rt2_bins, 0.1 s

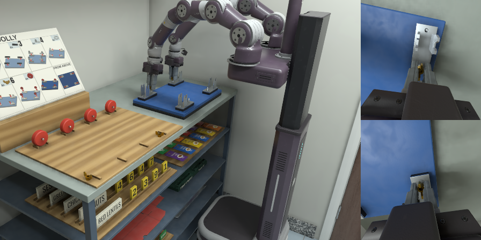R 563 -106 78, 1 0 -100, 100 0 1, 15. L 564 109 80, 0 14 -99, 100 0 0, 15. Base. Camera -362 1433 634, 45 -79 -42, -86 -51 5

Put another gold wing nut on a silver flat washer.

0 128 128 126 128 128 128 231 128 128 127 128 128 128 231 128 128 128
